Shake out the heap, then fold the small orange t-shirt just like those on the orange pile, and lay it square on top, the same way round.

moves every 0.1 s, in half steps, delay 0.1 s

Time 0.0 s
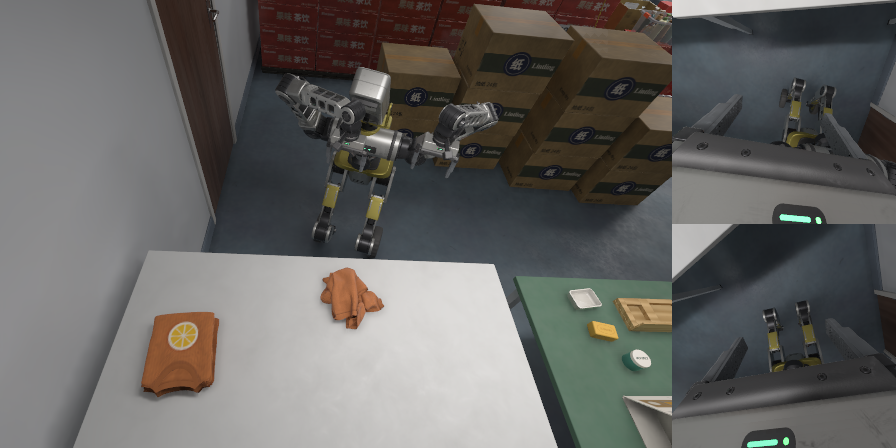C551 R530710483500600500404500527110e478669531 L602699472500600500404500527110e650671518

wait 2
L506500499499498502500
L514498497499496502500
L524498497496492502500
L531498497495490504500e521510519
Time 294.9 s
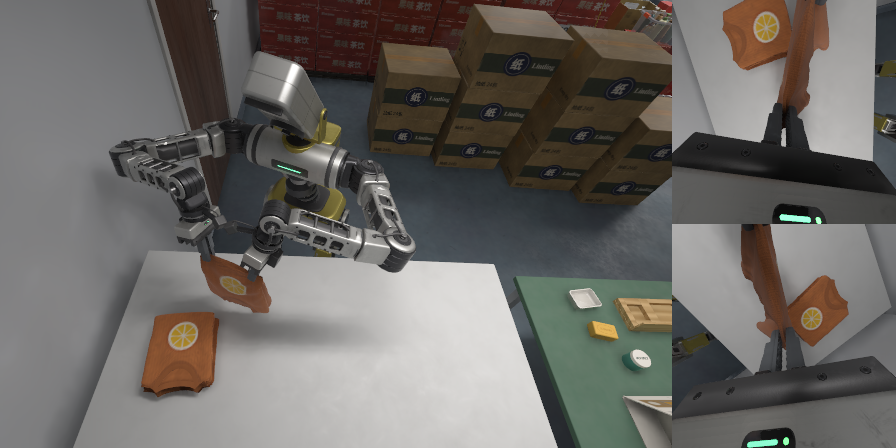C551 R438700374511595471464476410007e378672431 L468700362472595486536524590008e552668366

R489498488494496501500 L491498492494496501500
R479498474491490503500 L482498480491492503500
R472498463488490504500 L475498473488490504500
R468498458488490504500 L474496467488488504500
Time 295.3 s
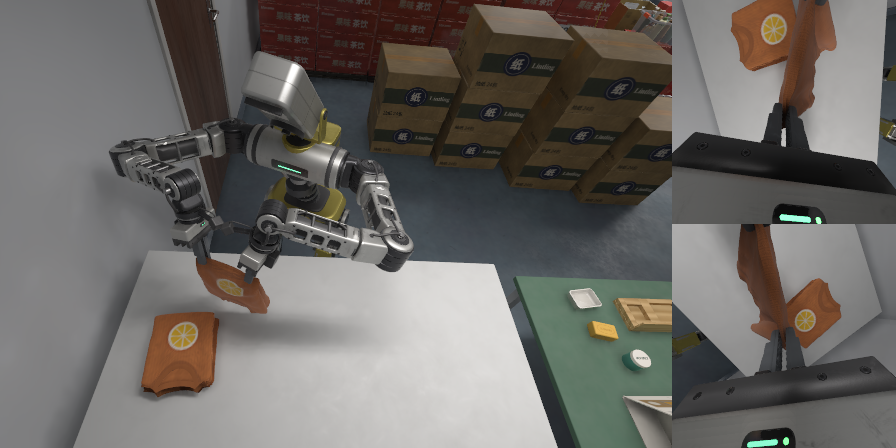C551 R435699370511594467468472409007e378672432 L465699359472594481532528590008e551667366

R468496456488488504500 L471496465488488504500
R465496452488488504500 L469496464488488504500
R463496448488490504500 L467496463488490504500
R462496447488490504500 L467496460488490504500
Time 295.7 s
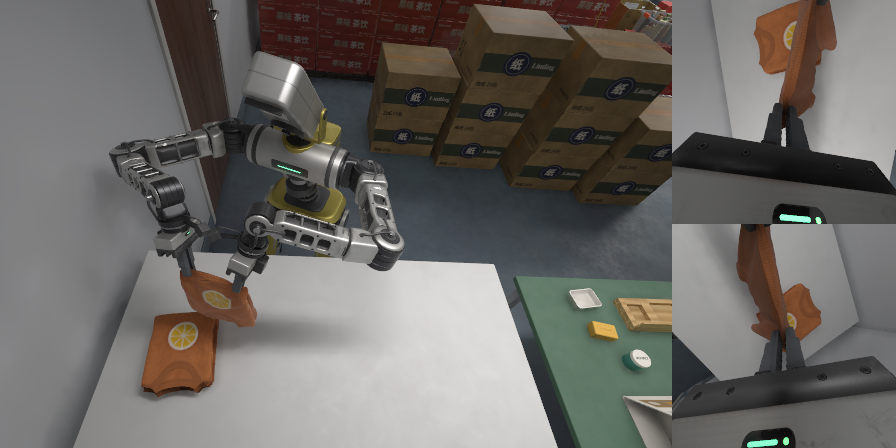C551 R428699360512591459477463410007e377674433 L459699351472591470523537590007e545666366

R464496446488490504500 L468498458488490504500
R467498446486490503500 L470498459488490504500
R469498447485490504500 L471498461488490504500
R469498449488490504500e506500492 L474500460488490504500
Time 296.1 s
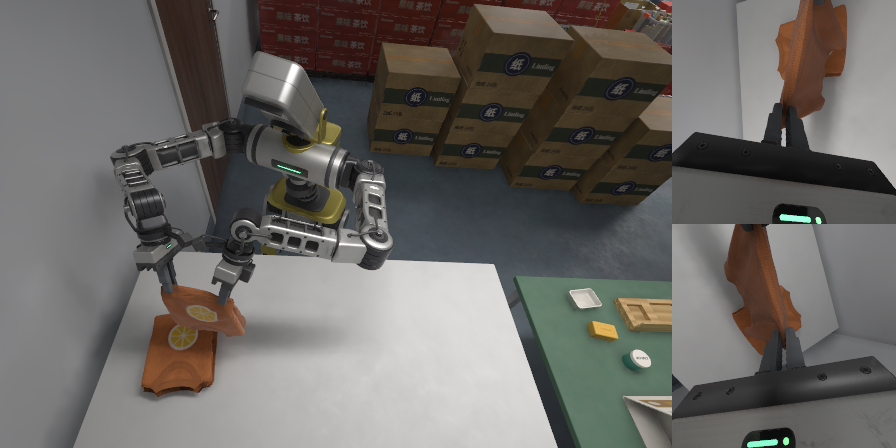C551 R420698348513587452484454413007e377676432 L452698342472587460516546588007e539666366

R472500449488490504500e507500490 L474500460486490503500
R473500447486492503500 L474500460486490500500
R473500447486492500500 L475500458486490500500
R474500446486492500500 L476500457487490501500
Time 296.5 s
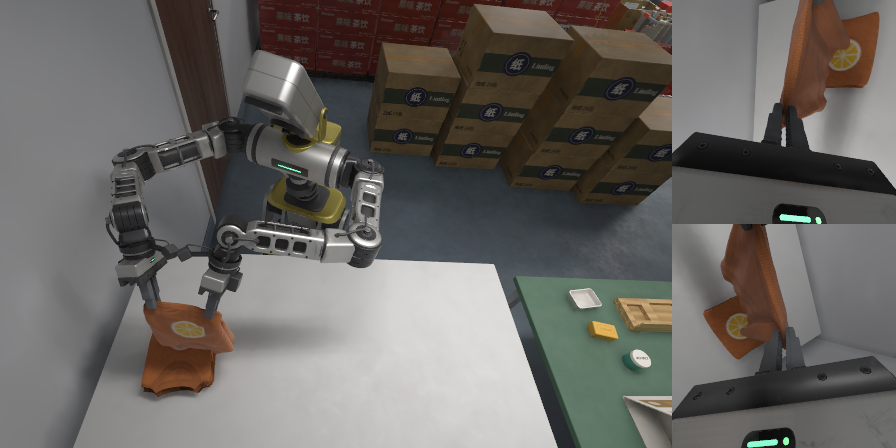C551 R414698337515582445491446416007e379677430 L446698334475582449509554584007e532665367

R474502443486492503500 L476502457487490501500
R475502441486492503500 L475502456486492500500
R477500442486492500500 L476502454486492500500
R477500445486492500500 L478502455486490500500e465500512
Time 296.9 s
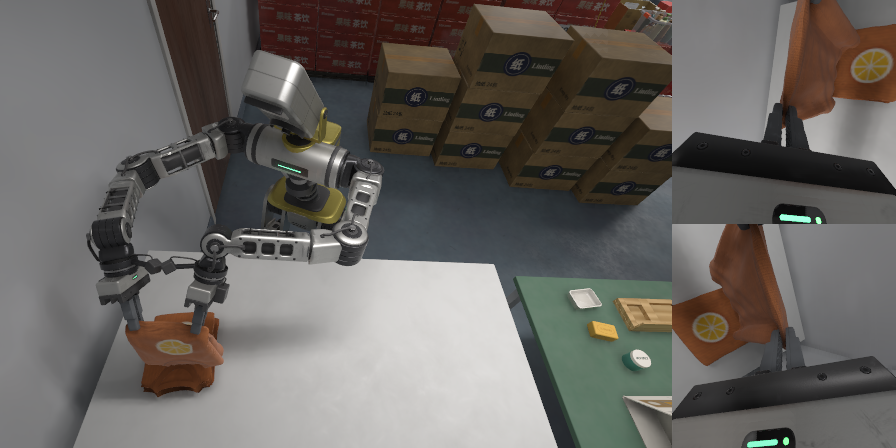C551 R409699324519576438497438422007e382679425 L441699324479577440504562578007e525666368

R478502448486492503500 L480500459486490500500e464496514
R481502450486492503500 L480500462486490500500
R485500455486492500500 L484500464487492501500
R486502461486492500500 L486502468487492501500
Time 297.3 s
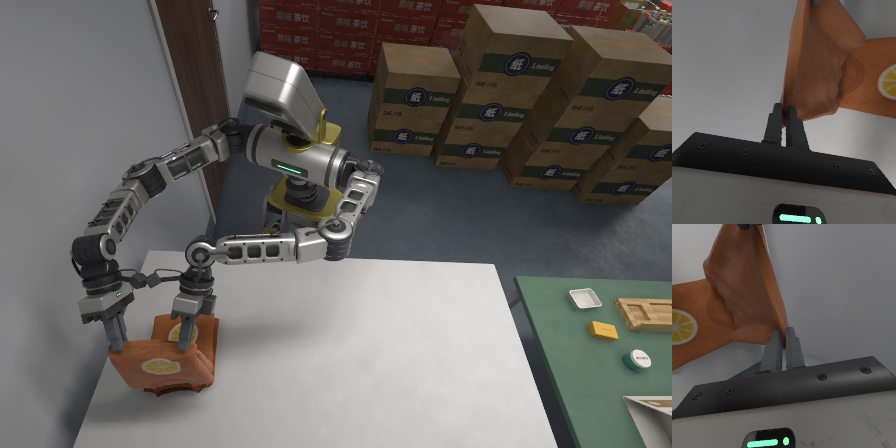C551 R405699313523570432502430428007e388680420 L437699315484570431498570572007e516666371

R487502469486492503500 L488502475486490500500
R490500476487494501500 L491502482486490500500
R495498487492496502500 L495500489
hold
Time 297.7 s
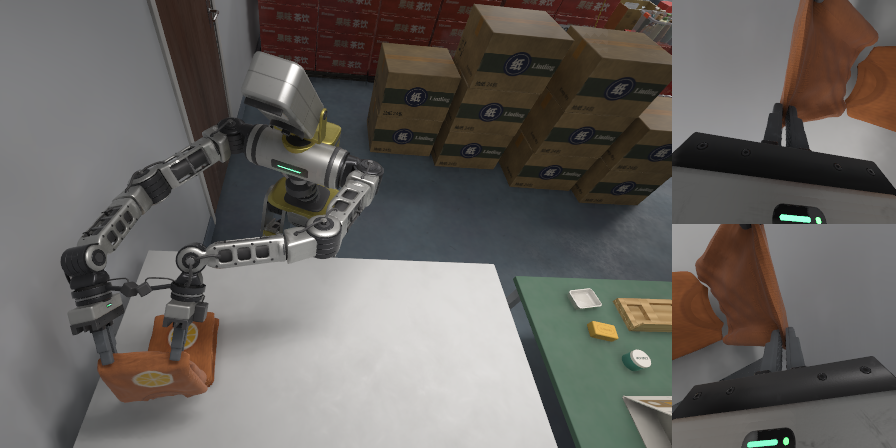C551 R402699307526564428506424435007e392682417 L434699310489564424494576564007e510667373

hold
hold
R498500499
hold
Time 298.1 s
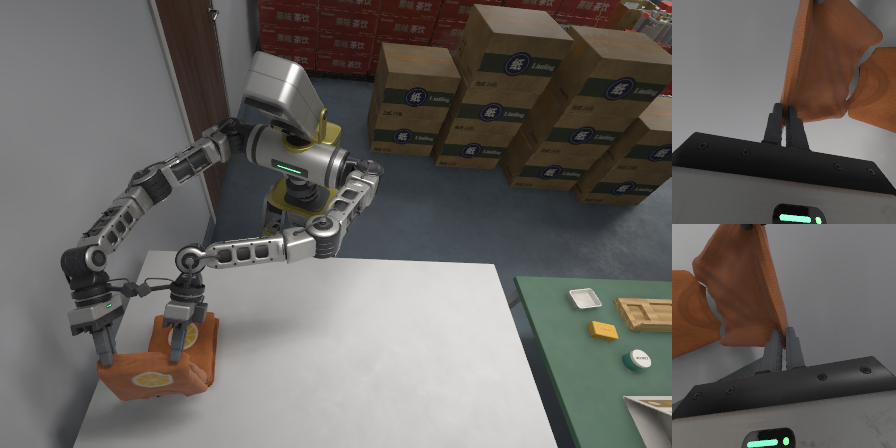C551 R402699306526563427507424436007e393682416 L434699310489563424494576564007e510668373

hold
hold
hold
hold
